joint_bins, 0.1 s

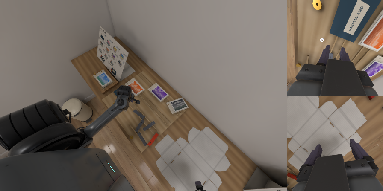R joints -42 3 13 136 -3 -78 31, 251 -356 131, 27 -20 -94, -56 -83 2, 94. L joints -18 5 3 115 36 -99 61, 313 331 77, 0 0 -100, 99 14 0, 36. Torso joints 577. Base. Head 47 66. Camera 201 43 867, 28 30 -91, 73 -68 0

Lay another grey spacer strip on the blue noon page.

128 128 128 128 128 128 128 255 129 133 110 126 130 130 146 98 128 128 128 128 128 128
